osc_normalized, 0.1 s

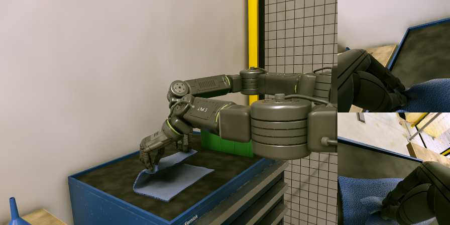R 479 -337 78, 2 1 -100, -5 100 1, 0, tips 12 29 105, 18 42 105, 4 43 106, -10 38 103, -23 40 92. L 595 -217 80, 11 -22 -97, -99 5 -13, 0, tips 13 -30 105, 19 -44 106, 3 -41 105, -10 -38 103, -23 -40 92. Camera 565 555 371, -4 -98 -19, -100 5 -6

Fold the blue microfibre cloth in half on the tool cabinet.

[-0.035, 0.025, -0.023, 0.003, -0.002, 0.008, 1.00, 0.000, 0.000, 0.000, 0.000, 0.000, 0.000, 0.000, 0.000, 0.000, 0.000, 0.000, 0.000, 0.000, 0.000, 0.000, -0.039, 0.036, -0.028, 0.048, 0.025, 0.025, 1.00, 0.000, 0.000, 0.000, 0.000, 0.000, 0.000, 0.000, 0.000, 0.000, 0.000, 0.000, 0.000, 0.000, 0.000, 0.000]
